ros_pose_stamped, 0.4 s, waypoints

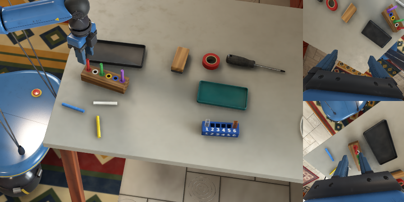R 450 -53 123, 4 0 -100, 22 98 1, 34. L 601 215 270, 2 -1 -100, -84 -54 -1, 94. Camera 913 -1014 1424, -13 54 -83, 96 29 4
right_pose: {position: {x: 0.4503, y: -0.0531, z: 0.1230}, orientation: {x: 0.108, y: 0.994, z: 0.001, w: 0.022}}
right_gripper: {position: 0.0340}
left_pose: {position: {x: 0.6009, y: 0.2154, z: 0.2701}, orientation: {x: -0.877, y: 0.480, z: -0.010, w: 0.002}}
left_gripper: {position: 0.0940}

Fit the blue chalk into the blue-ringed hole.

right_pose: {position: {x: 0.4408, y: -0.1673, z: 0.0872}, orientation: {x: 0.044, y: 0.974, z: -0.006, w: 0.223}}
left_pose: {position: {x: 0.6007, y: 0.2150, z: 0.2705}, orientation: {x: -0.877, y: 0.480, z: -0.010, w: 0.003}}
